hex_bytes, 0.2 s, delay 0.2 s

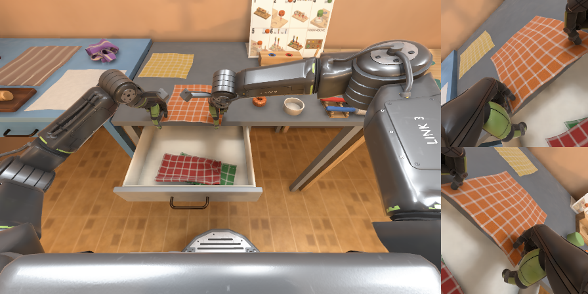R -20 447 441, 0 100 -10, -16 9 98, 29, tips 15 16 124, 15 78 125, 6 44 74, -10 40 66, -21 39 60. L -223 446 442, 1 100 -9, -15 -8 -99, 31, tips 15 -16 124, 15 -81 125, 6 -44 74, -10 -40 66, -22 -39 60. Base. Head 0 54. Camera 1304, 0 82 58, 100 0 0

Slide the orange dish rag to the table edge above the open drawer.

8027D0812800800800B418008008007FC7F480180080080080080080080080080080C82E7FE800800800B6D800800800806817803800800800800800800800800800800800800800800
